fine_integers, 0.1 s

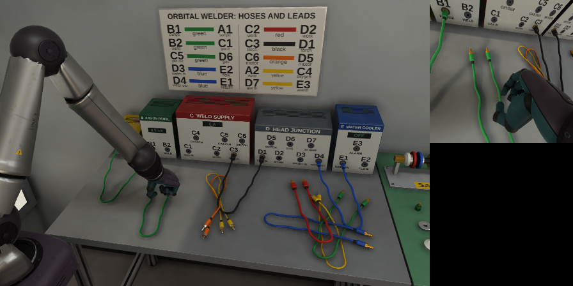R 482 -159 43, -4 31 -95, 82 -53 -21, 6, tips 17 32 107, 18 62 108, 6 43 74, -10 40 66, -22 39 60. Base. Camera -316 -541 761, 83 19 -53, 20 -98 -5
48199,-15917,4315,-25148,-13247,-1559,573,1729,3173,10662,1781,6186,10807,627,4306,7389,-999,4020,6576,-2163,3895,5959,0,0,0

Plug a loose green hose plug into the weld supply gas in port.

51337,-15927,4520,-27335,-8880,-2149,599,1759,3166,10620,1798,6127,10758,644,4327,7325,-1011,4029,6522,-2143,3896,5970,-18,0,2
